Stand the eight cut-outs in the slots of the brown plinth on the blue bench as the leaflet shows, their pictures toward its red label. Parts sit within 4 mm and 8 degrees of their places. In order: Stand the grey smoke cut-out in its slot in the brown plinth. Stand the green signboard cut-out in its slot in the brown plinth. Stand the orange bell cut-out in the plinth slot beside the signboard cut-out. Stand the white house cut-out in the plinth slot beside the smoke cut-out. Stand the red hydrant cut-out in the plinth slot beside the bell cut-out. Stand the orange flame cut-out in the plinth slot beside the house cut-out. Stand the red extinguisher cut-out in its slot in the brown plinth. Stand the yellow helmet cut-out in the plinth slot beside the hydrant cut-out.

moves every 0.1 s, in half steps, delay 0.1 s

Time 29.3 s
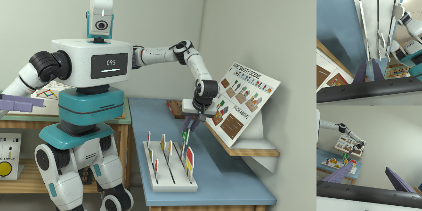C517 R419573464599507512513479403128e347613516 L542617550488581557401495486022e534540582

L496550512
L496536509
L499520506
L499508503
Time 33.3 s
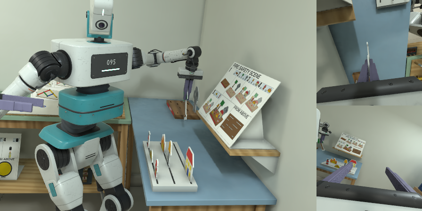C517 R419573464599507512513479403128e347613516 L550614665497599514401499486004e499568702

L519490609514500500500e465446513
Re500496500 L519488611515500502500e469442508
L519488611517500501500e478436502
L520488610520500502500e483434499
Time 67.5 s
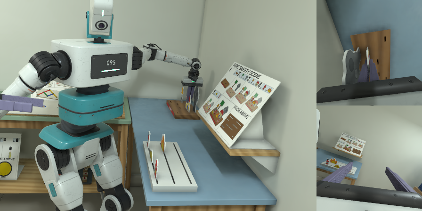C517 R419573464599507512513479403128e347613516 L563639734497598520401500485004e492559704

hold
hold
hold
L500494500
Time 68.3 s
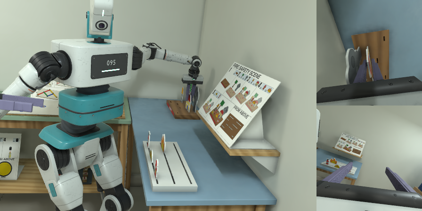C517 R419573464599507512513479403128e347613516 L563633733497598520401500486018e492558705

L495414470e489490502
L490414454498500501500e489486502
L485422436e487484501
L482438419497500502504e484478501
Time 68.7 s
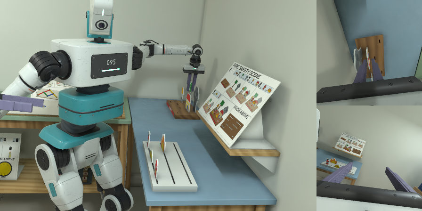C517 R419573464599507512513479403128e347613516 L561615725498598520401500486018e489555705

L479460407496498500500e481466500
L476478399496498500500e483464499
L476494395493500500500e486480500
L475508393491500501500
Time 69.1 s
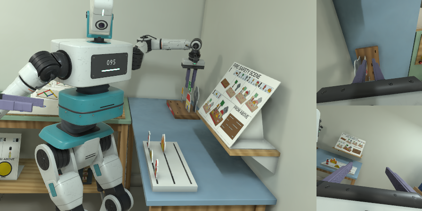C517 R419573464599507512513479403128e347613516 L557607705498598518401501485022e485549705

L475514393491500501500
L475518393
L475520393493500500500e518510498
L477520394491500501500e525516498
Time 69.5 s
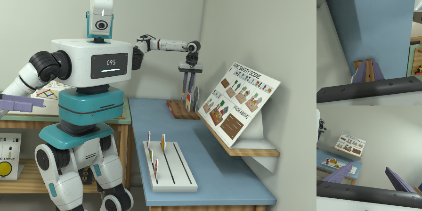C517 R419573464599507512513479403128e347613516 L551610681499599514401501486022e485548705

L479518392
L479516392496500500500
L482512393
L483510395
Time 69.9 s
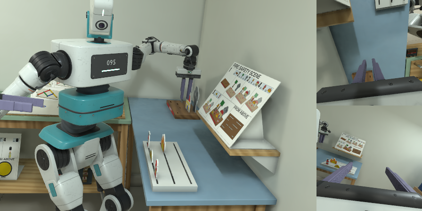C517 R419573464599507512513479403128e347613516 L547613658499599511401501486022e493550704

L487508394
L490504395
L490500395
L487496394500500500500
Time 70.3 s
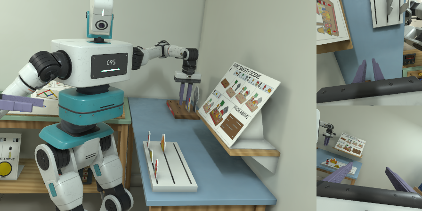C517 R419573464599507512513479403128e347613516 L544614635499599511401500486022e511553697

L484494396503500501500
L482494398504500502500e597528407
L478494398503500501500e587516398
L475494397503500501500
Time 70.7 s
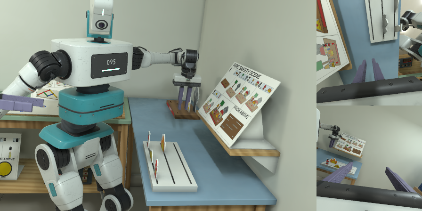C517 R420573464599507512513479403128e347613516 L541613612498599513401500486022e534560679

L473492398504500502500e564500384
Re501500502 L473492398506500501500e551478382
L472492400504500500500e536460382
L470492401506500501500e523444383
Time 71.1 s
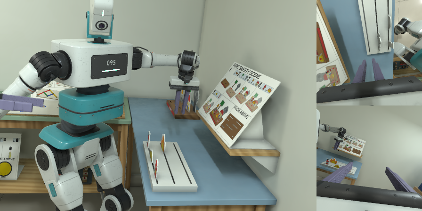C517 R420573464599507512513479403128e347613516 L535611589498598518401500486022e549559653

L470492401504500502500e510440385
L472492400503500501500e499450387
L469492399504500500500e491464385
L467494400506500501500e480464387
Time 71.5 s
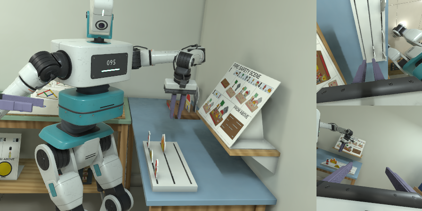C517 R419573464599507512513479403128e347613516 L528609567497597523401500486022e552547627

L469498399504502502500e471472391
L470502401503502501500
L470506401503500501500
L470514401504500502500
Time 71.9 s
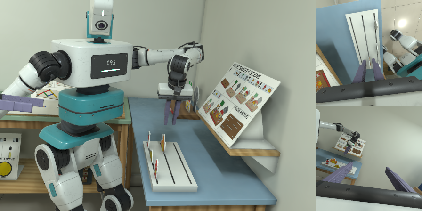C517 R419573464599507512513479403128e347613516 L521609545497596528401501486022e545542601

L469524403
L472536407500500500500
L476552413500500500500
L481564429
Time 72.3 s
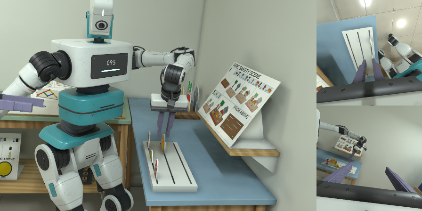C517 R419573464599507512513479403128e347613516 L515615524496595531401500485022e533546579

L486570452
L494564473
L499546487
L501526497
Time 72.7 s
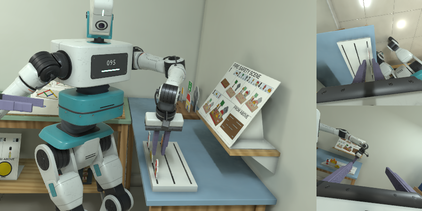C517 R419573464599507512513479403128e347613516 L512629514495595531401500485022e523555568

L500510500
L500502500500500500500
hold
hold
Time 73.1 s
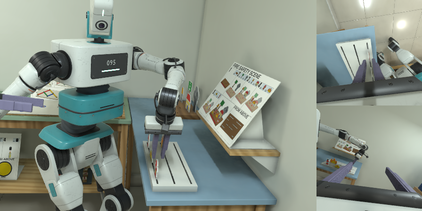C517 R419573464599507512513479403128e347613516 L512631514496595531401500486022e523557568

hold
L501508502
L501518502
L500530504
L500542504
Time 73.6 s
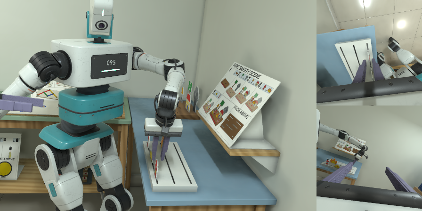C517 R419573464599507512513479403128e347613516 L512634514496595531401500486022e523558568

L500548504
L500546507500502500500
L499534506
L501520502
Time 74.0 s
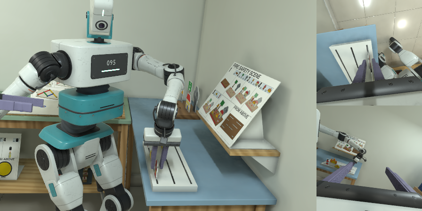C517 R419573464599507512513479403128e347613516 L512644516496595531401500486022e523563568

L500510500497500499500
hold
hold
L500498500500500500478
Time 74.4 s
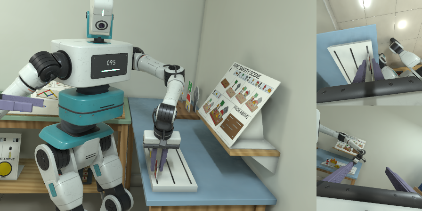C517 R419573464599507512513479403128e347613516 L512646516496595530401500486022e524565569

hold
L500500500
hold
hold
hold
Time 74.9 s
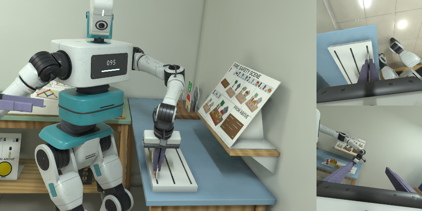C517 R419573464599507512513479403128e347613516 L512645516496595530401500486005e524564569

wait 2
L500490500
L501476502
L502454506
L504440514
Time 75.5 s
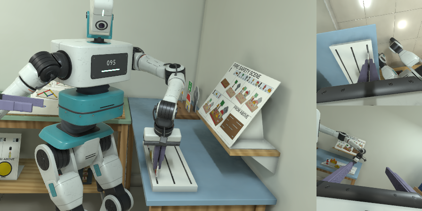C517 R419573464599507512513479403128e347613516 L512642516496595530401500486005e524563569

L513438539
L521444567
L526456585498500501500
L528470596498500501500
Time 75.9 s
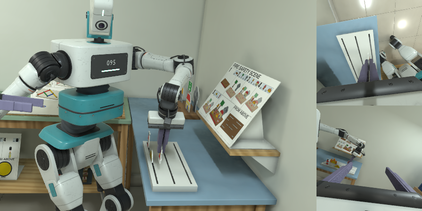C517 R419573464599507512513479403128e347613516 L516629527497596528401500487005e533555578

L530482599497498499500e556474595
L530488599496498500500
L531494601496500500500
L531498601496500500500
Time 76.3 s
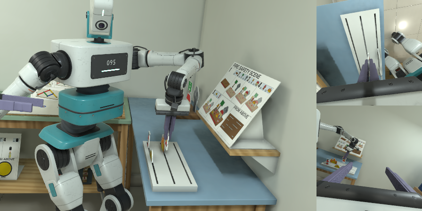C517 R419573464599507512513479403128e347613516 L522625548497597524401500486005e546549600

L531500601496500500500
L531504601496500500500
L531506601494500499500
L530504599494500499500
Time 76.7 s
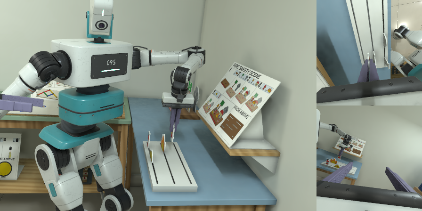C517 R419573464599507512513479403128e347613516 L529625571497598519401500486005e552549626

L530504599496500500500
L528504600497500499500e471506623
L527504602496500498500
L528502600496500498500
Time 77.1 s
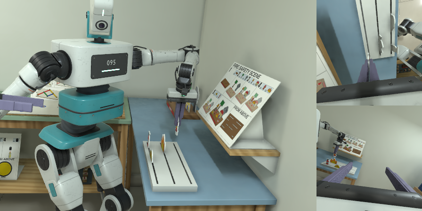C517 R419573464599507512513479403128e347613516 L535626593498599514401500486005e548551654

L527502602497500499500
L524502601
L524502601500498500500
L522500602499498498500
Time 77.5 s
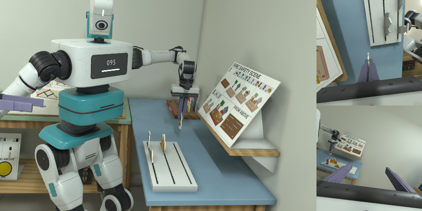C517 R419573464599507512513479403128e347613516 L541626615498599511401500486005e533557680

L519500604500500500500
L514498605
L510498605e410530548
L508496606
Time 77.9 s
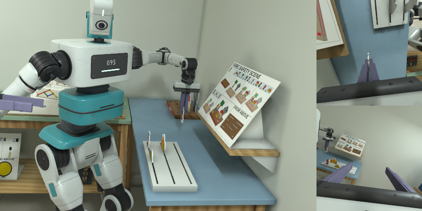C517 R419573464599507512513479403128e347613516 L544626638498600510401500486005e513563696

L504494607e412504532
L504494607504500500500e420478527
L503494605507500500500e432476517
Re501496502 L504492607507500500500e439474513
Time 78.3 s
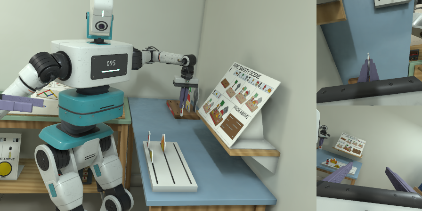C517 R419573464599507512513479403128e347613516 L545625662498599511401500486005e493564704

L505494606506500501500e449472509
L504492607507500500500e456488505
L505490606507500500500e462494503
L504494607507500500500e471494502
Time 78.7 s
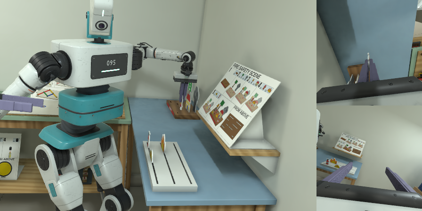C517 R419573464599507512513479403128e347613516 L546623686498599515401500486005e480560706

L504494607508498502500e475492502
L502492608510498501500e484494501
L504492607510500501500e488494500
L504494607509500499500e497490499
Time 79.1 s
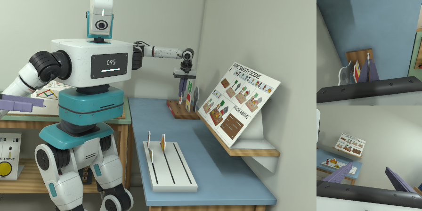C517 R419573464599507512513479403128e347613516 L547622710496598521401499485005e475558706

L504496607509500499500e500492500
L504496607510500501500e507498500
L505502606
L505508606507500500500
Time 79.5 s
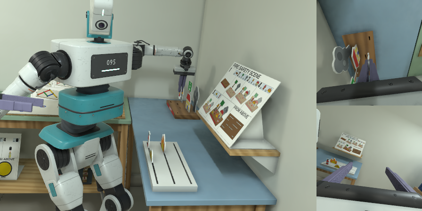C517 R419573464599507512513479403128e347613516 L547621734496597526401499485005e475557706

L506514603507502500500
L506522598507502500500e532512498
L507534586
L507544567
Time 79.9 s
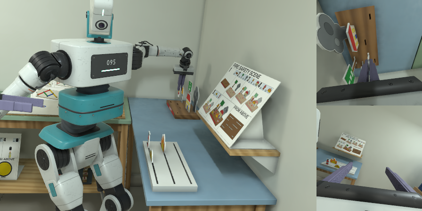C517 R419573464599507512513479403128e348613516 L548625756495596529401499485005e481557706

L505550542
L503552519
L503542505502500499500
L504528500
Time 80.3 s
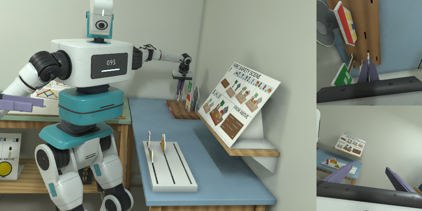C517 R419573464599507512513479403128e347613516 L548635764495595530401499485005e488561705

L503514498
hold
L499502498
hold
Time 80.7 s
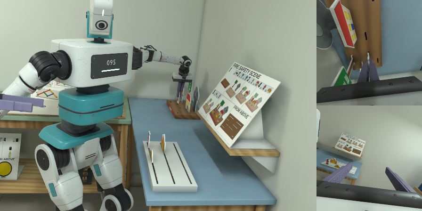C517 R419573464599507512513479403128e347613516 L548638764495595530401500485005e488562705

L500500500
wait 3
L500502500
L498504501
L498508501
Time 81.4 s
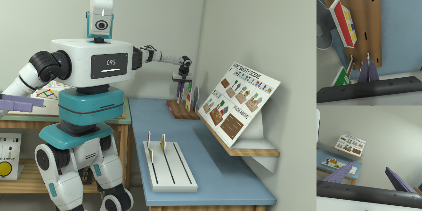C517 R419573464599507512513479403128e347613516 L548638764495595530401500485005e488562705

L500510500
L500510500
L500510500
L500512500e496512498
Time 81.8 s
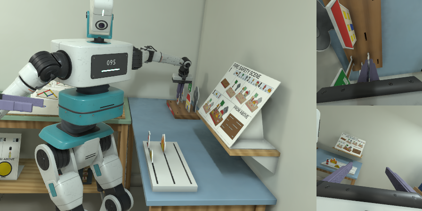C517 R419573464599507512513479403128e347613516 L548640764495595530401500485005e488563705

L500512500
L500512500
L500510500
L500510500
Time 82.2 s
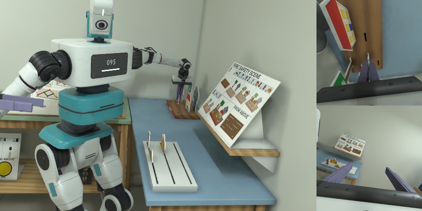C517 R419573464599507512513479403128e348613516 L548643764495595530401500485005e489565705

hold
L500502500
hold
hold
L500500500500500500518
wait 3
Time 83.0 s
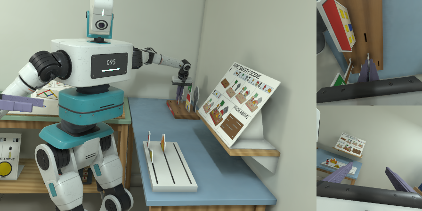C517 R419573464599507512513479403128e348613516 L548644764495595530401500485005e489565705

hold
hold
L500496500
L500486500
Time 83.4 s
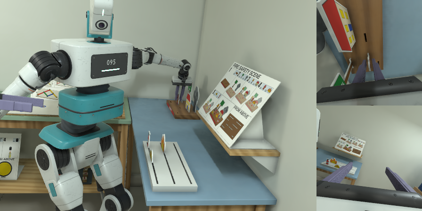C517 R419573464599507512513479403128e348613516 L548644764495595530401500485023e489565705

L500466496
L501442490
L500424478
L499414461e471472507
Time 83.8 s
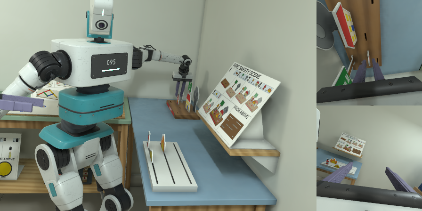C517 R419573464599507512513479403128e348613516 L548634763495595530401500486023e487562705

Re499500498 L499416442497500499500e469476503
L499426425e471476502
L497442409496500500500e472480501
L495458399493498500500e475494502
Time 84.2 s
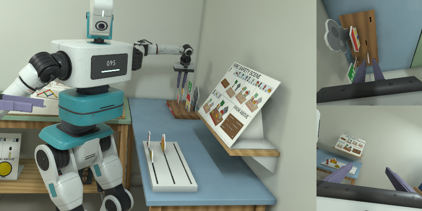C517 R419573464599507512513479403128e347613516 L548617748496596529401500486023e480556706

L496474393490498499500
L496488389488500500500
L495496387488500500500
L496500386490500499500e494488499
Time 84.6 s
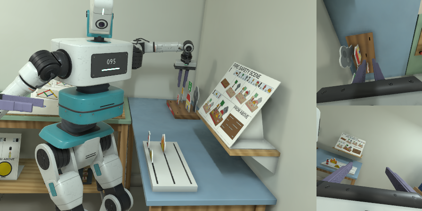C517 R419573464599507512513479403128e348612517 L547612725497597524401500486023e475554706

L496506386488500500500e497488499
L494510386488500500500
L495514384488500500500
L496514386490500499500
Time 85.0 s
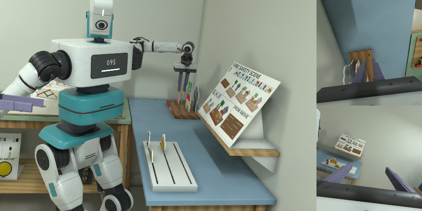C517 R419573464599507512513479403128e347613516 L546613700498598518401500486023e474553706

L496512386490500499500e526510500
L495510387490500499500e537514498
L495510387493500500500e544510498
L495510387493500500500e555506493
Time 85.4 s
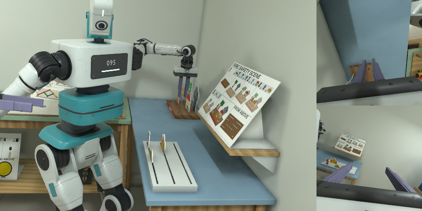C517 R419573464599507512513479403128e347613516 L545615676499599512401501486023e480554706

L496508389e568504488
L494504390e577506484
L494502390e588506475
L495498392e599506461
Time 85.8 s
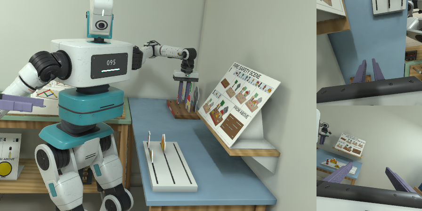C517 R419573464599507512513479403128e347613516 L544616651499599510401500486023e495555704

L492494394503500501500
L487488394506500501500
L481486396508500502500
L474484400514500503500
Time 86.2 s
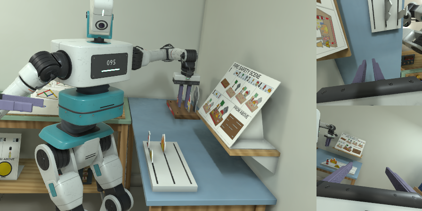C517 R419573464599507512513479403128e347613516 L542615627498599514401500486023e519557692

Re500500500 L469482403519500504500e611506373
Re500500500 L463480405521500503500e596492356
L459480405524500504500e575472350
L457482406524500504500e553452345
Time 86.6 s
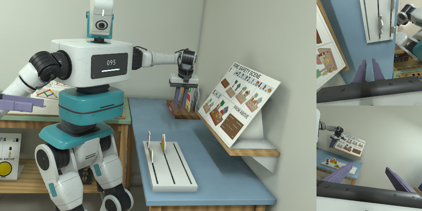C517 R420573464599507512513479403128e347613516 L534610606496596529401500486023e544558665

L457488406524500504500e531442348
L455500407521502503500e511442353
L459522413515502502500e495450368
L465550423509500504500e485466386
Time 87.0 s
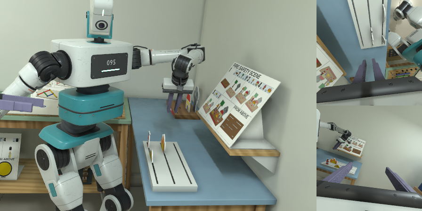C517 R419573464599507512513479403128e347613516 L525609586494589546401501487023e551546630

L475570438504500502500e485500410
L486578459501500502500e493524445
L493570478e499532472
L498548489
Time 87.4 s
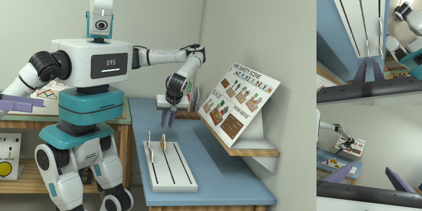C517 R419573464599507512513479403128e347613516 L520624574493586551401500486023e549545609

L500528496
hold
hold
hold
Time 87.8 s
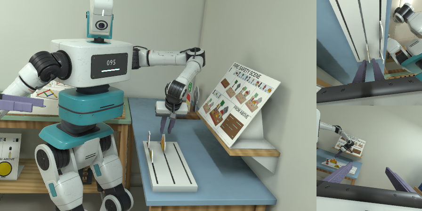C517 R419573464599507512513479403128e347613516 L520629573493586550401500486023e549548607

hold
hold
L501510502
L500520504
L498534508499500498500
